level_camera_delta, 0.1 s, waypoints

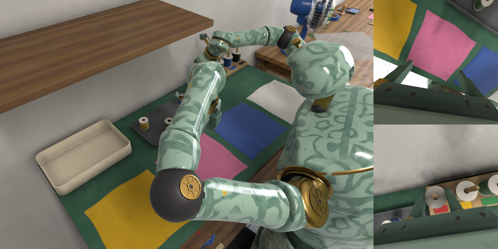R 52 600 990, -37 84 39, 72 0 69, 46. L 45 530 494, 0 100 0, 53 0 85, 110. Base. Camera 1480, 0 69 72, 100 0 0

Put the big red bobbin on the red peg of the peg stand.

R500506500500499500496 L500500500 B500500500
